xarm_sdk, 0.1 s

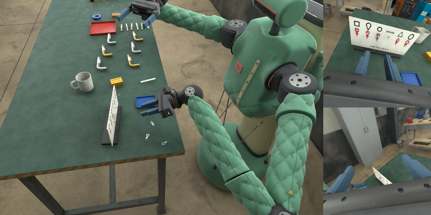R 661 -142 393, 76 63 -14, 64 -77 -1, 110. L 697 86 121, 88 -29 -38, -31 -95 0, 34. Camera 844 717 829, -23 -64 -73, -94 33 0
right.set_servo_cartesian([661.1, -142.5, 393.4, -174.8, -81.9, 34.4])
right.set_gripper_position(850)
left.set_servo_cartesian([697.2, 85.8, 120.8, 179.8, -67.9, -18.0])
left.set_gripper_position(262)

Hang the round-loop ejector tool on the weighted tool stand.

finish()
